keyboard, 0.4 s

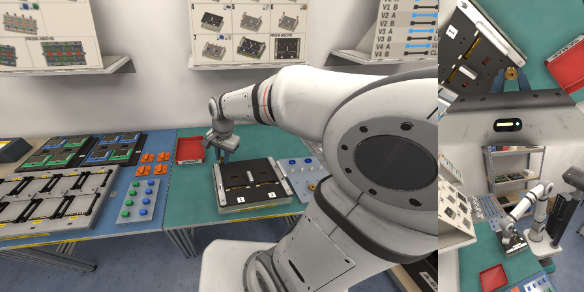R 13 433 391, 1 100 0, -86 1 51, 26. Base. Camera 549, 0 68 73, 100 0 0

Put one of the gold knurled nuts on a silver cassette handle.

> a20 f12 w4 q1 x26
